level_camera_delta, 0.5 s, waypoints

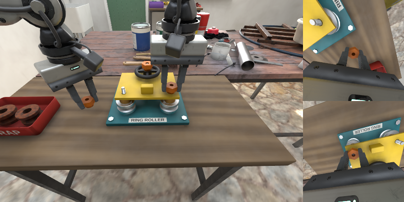R 53 198 270, 0 100 0, -100 0 0, 29. L -175 230 248, 0 100 0, -68 0 -73, 29. Base. Head 0 43. Camera 1100, 0 68 73, 100 0 0

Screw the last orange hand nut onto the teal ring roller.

R500500500500619500471 L511462508500460500471 B500500500
